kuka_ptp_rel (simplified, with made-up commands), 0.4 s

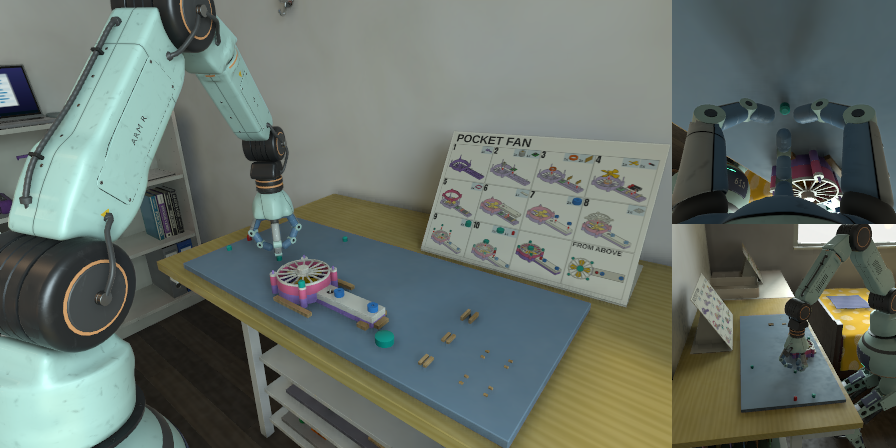R joints -25 24 103 -7 42 96, 424 206 39, 0 1 -100, 40 -92 -1, 24, tips 0 -20 132, 17 10 132, -18 10 132. Torso joints 147. Base. Camera -111 -498 441, 67 64 -37, 67 -74 -6

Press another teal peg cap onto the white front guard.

PTP_REL {A1 0.33, A2 1.40, A3 0.08, A4 -0.12, A5 -1.51, A6 -0.12}
GRIP(24.5)
